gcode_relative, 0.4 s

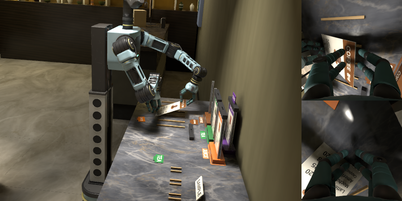R 231 45 19, 1 1 -100, -74 67 0, 14, tips 18 -15 131, 19 15 131, -19 15 131, -19 -13 131. L 435 79 87, -36 -1 -93, 93 2 -36, 30, tips 19 23 131, 19 -23 131, -19 -23 131, -19 23 131. Base. Camera 399 -1898 782, -9 94 -34, 99 11 5

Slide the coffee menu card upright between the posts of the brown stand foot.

T1 G91 G1 X0.0 Y0.0 Z0.0 A0.0 B0.0 C0.0 S13.9
T1 M100 (ring) 0.0 -1.2 0.3
T2 G91 G1 X-3.7 Y-0.5 Z-1.8 A-0.3 B0.3 C0.0 S28.0
T2 M100 (thumb) 0.0 -2.5 0.0
T2 M100 (index) 0.0 2.5 0.0
T2 M100 (middle) 0.0 2.5 0.0
T2 M100 (ring) 0.0 -2.5 0.0
